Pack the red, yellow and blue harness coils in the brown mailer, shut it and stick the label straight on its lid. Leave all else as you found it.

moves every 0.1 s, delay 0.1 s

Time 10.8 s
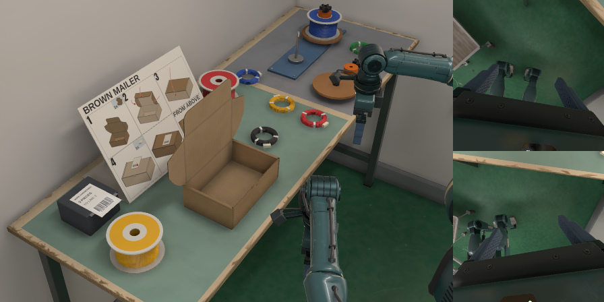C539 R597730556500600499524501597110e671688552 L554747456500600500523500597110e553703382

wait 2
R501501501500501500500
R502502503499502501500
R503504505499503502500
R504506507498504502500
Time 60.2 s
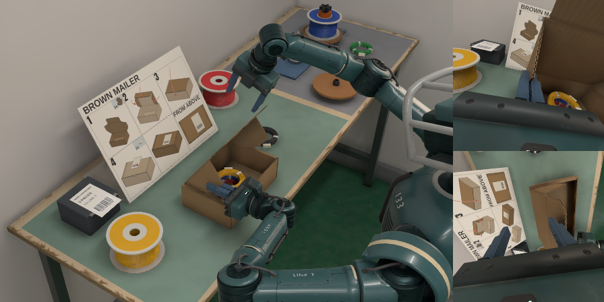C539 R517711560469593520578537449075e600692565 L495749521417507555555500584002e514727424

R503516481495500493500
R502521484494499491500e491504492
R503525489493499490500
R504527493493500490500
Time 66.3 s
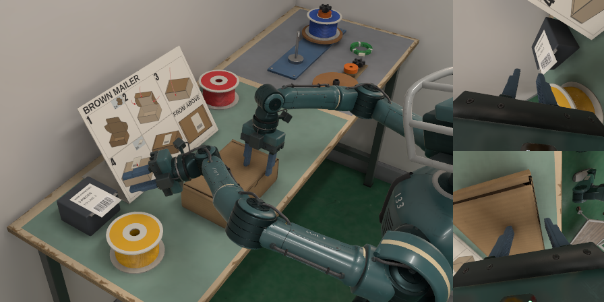C539 R529757544490598485582500443060e604719576 L443740513406533496533594490032e520703447

L492501507493500502500
L498501503
L500500500500500500500
hold
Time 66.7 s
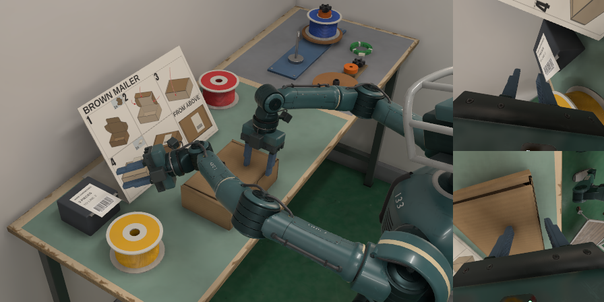C539 R529757544490598486582500443060e604719576 L439741517405530492531593479032e522707455

hold
R500504500
R500506500
R500507500
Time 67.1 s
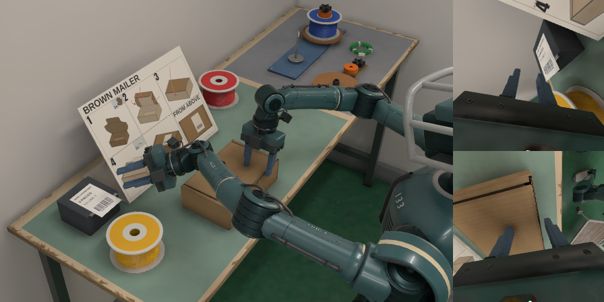C539 R529757544490598486582500443060e604719576 L439741517405530492531593479032e522707455

R500507501
R500508501
R500509501
R500511501500500499500
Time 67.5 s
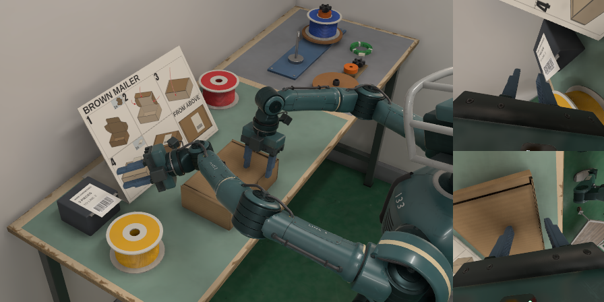C539 R529758544489598486582501443060e605720576 L439740517405530492531593480032e522707455

R500501501500500499500
hold
hold
R500501500
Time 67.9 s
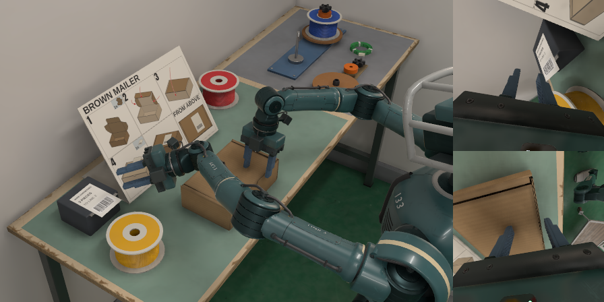C539 R529758544490598486582501443060e605720576 L439741517405530492531593479032e522707455

hold
hold
R500491500
R500481500
R500472500
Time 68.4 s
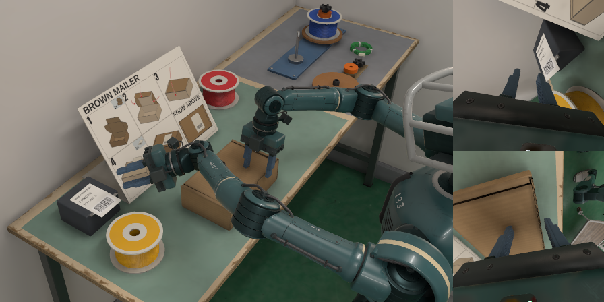C539 R529757544490598486582500443060e604719576 L439741517405530492531593479032e522707455

R498469501500500501460
R486467507500500505460
R472467513499499509460
R461474518499499513460
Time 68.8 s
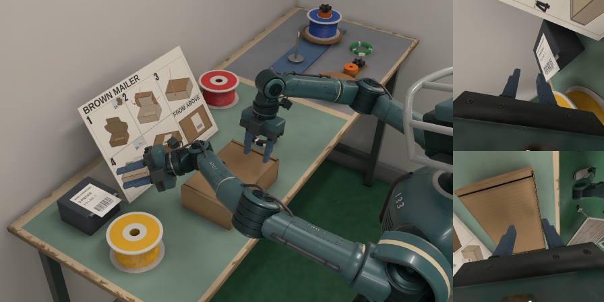C539 R526744546487598486582503443046e603713574 L439741517405530492531593479032e522707455

R456483520500499516463
R462489518500499514500
R472492513500499510500e493494491
R485495507500500506500
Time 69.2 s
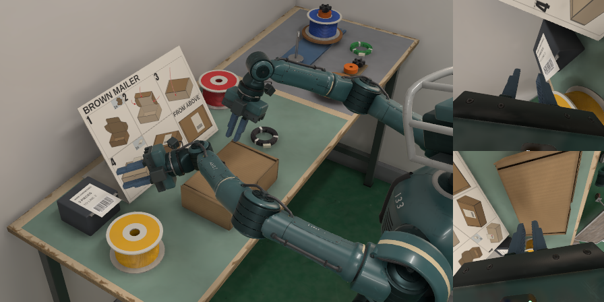C539 R509735554468593484581518444010e598710569 L439741517405530492531593479032e522707455

hold
R499500501
hold
hold
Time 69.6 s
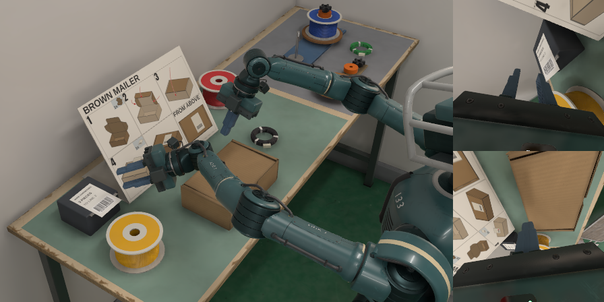C539 R506734556463592484580522444000e597708567 L439741517405530492531593479032e522707455

hold
hold
hold
R500501499
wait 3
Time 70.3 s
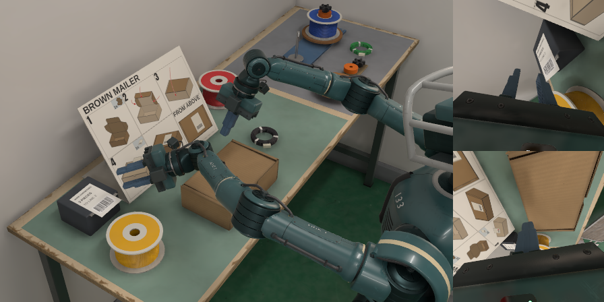C539 R505734555463592484580522444000e597708567 L439741517405530492531593479032e522707455

L500510500500500500512
L500520500
R500500500 L500528500
L500530500
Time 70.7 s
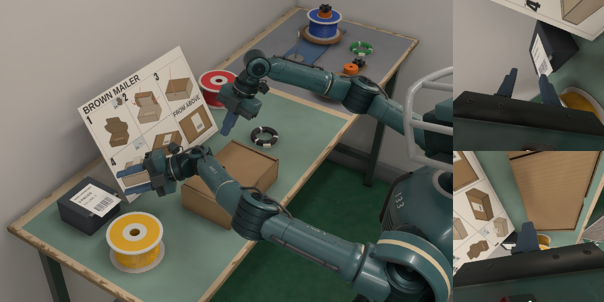C539 R505734555463592484580522444000e597708567 L439746517405530492531593479044e522709455

L498523500
L495512500
L490506499
L486506499
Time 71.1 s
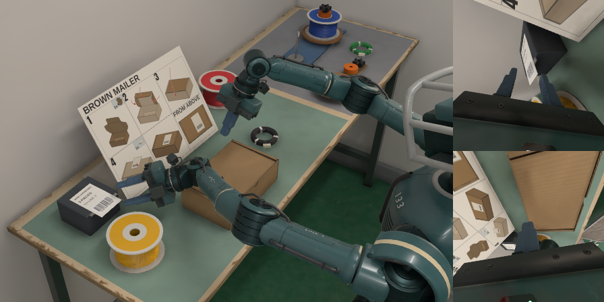C539 R506734555463592484580522444000e597708567 L437755517405530492531593479044e522715457

L485505499
L487504500
L493502500
hold
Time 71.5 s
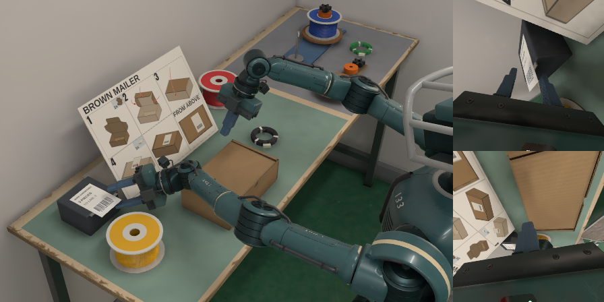C539 R506734555463592484580522444000e597708567 L431757516405530492531593479044e523720460

hold
L500500500500500500460
L500500500500500500460
L500500500500500500461
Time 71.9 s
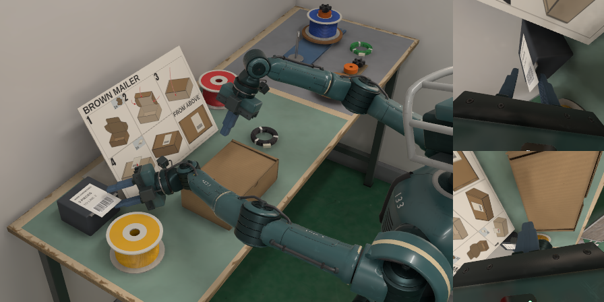C539 R505734555463592484580522444000e597708567 L431757516405530492531593479035e524720460

hold
hold
hold
hold
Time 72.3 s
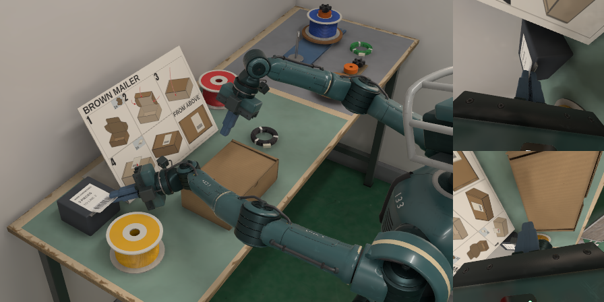C539 R505734555463592484580522444000e597708567 L431757516405530492531593479000e524720460

L500500500
hold
hold
L500498500
L500487500
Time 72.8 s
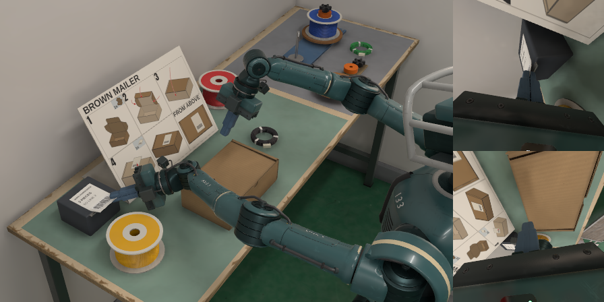C539 R505734555463592484580522444000e597708567 L431757516405530492531593479000e524720460

L500475500
L502466500
L504463499e499474495
L515466498e498470488
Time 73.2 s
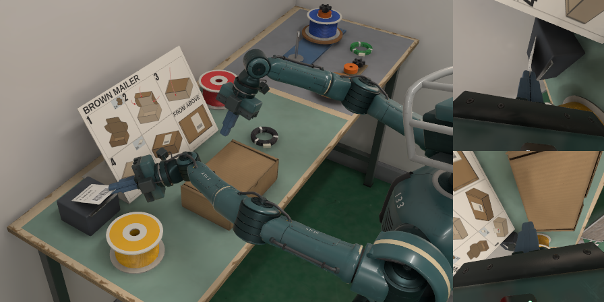C539 R506734555463592484580522444000e597708567 L432747516405530492531593479000e523715459

L529474497
L541486496
L549496495
L552501495
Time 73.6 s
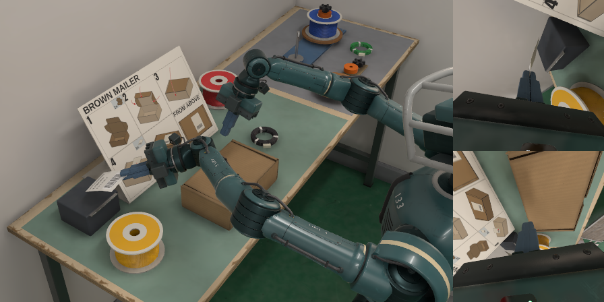C539 R505734555463592484580522444000e597709567 L443736515405530492531593479000e522702451

L553502495e501485491
L553502495e503486496
L552502496e504489501
L552503500501499501500
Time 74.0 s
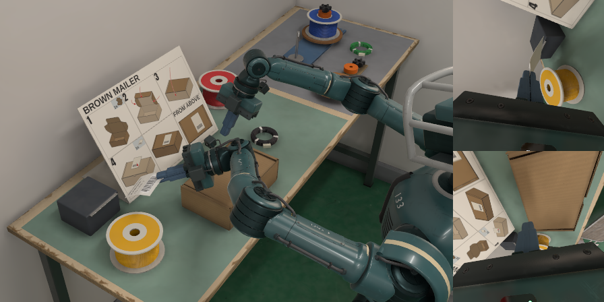C539 R506734555463592484580522444000e597708567 L466736513405530493531593479000e522696446

L553503506
L551505513501500502500
L549506520502500503500
L544506527503500504500e520501539
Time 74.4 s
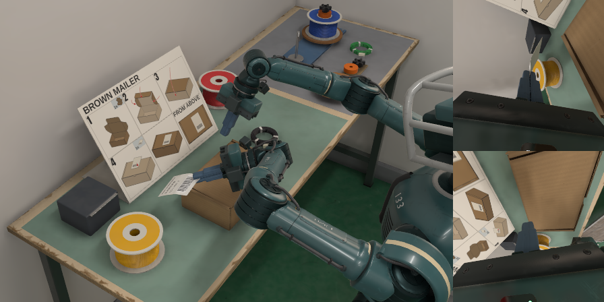C539 R506734555463592484580522444000e597708567 L489737515404528493529594481000e524694452

L541506532504500505500e531492545
L537506537504501506500e536495546
L534506540504501506500e534508543
L531506540504501506500e531517539
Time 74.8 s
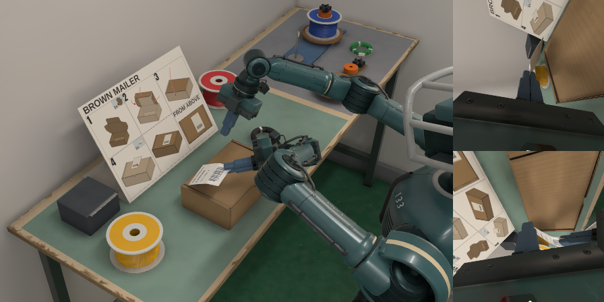C539 R506734555463592484580522444000e597708567 L507740529402521495521597486000e536693470

L529506538504501506500
L524505531503501505500
L517503522502501503500
L509501512
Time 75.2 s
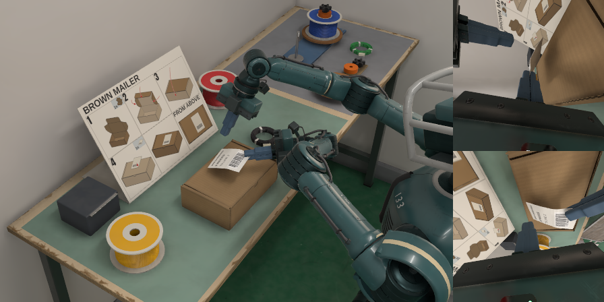C539 R506734555463592484580522444000e597708567 L520742545401512497513599491000e550701485

hold
L500501500501501500500
hold
hold
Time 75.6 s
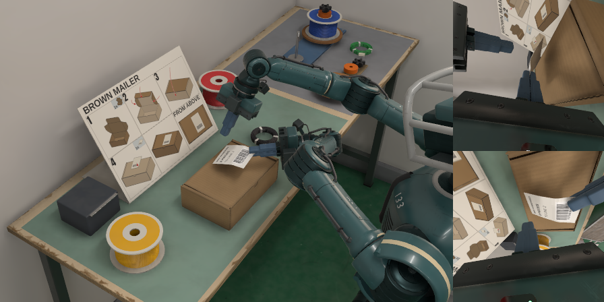C539 R505734555463592484580522444000e597708567 L522742548401511497512599492000e552703487

L498502501494501498500
R500502500 L497504502489501496500
R500513497 L497506502487502495500
R501525494 L498508502487502495500
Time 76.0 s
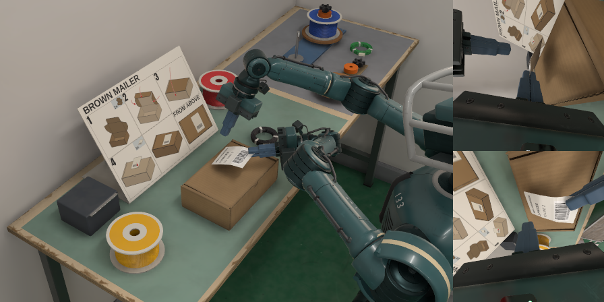C539 R506734555463592484580522444000e597709568 L521743548401514498514598484000e552703487

R501530494 L501512499492501496500
R501530496500499500500 L504516497
R501527498 L505517496500500499500
R500524499 L505516496
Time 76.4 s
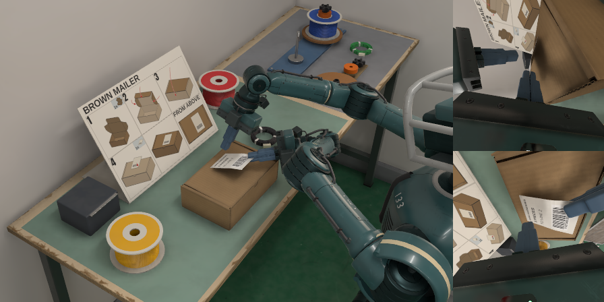C539 R506746553463592484580522445000e598716570 L522749548402519497519594472000e551705487

R500522499 L504510498
R500520500
R500511500
R500503500
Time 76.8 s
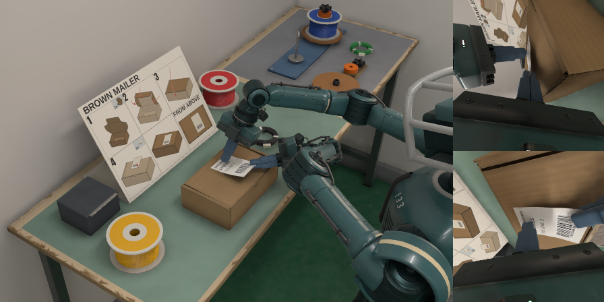C539 R506756552463592484580522445000e599722571 L523753547402520497520594472000e551707488

hold
hold
R500500500
hold
L500500499
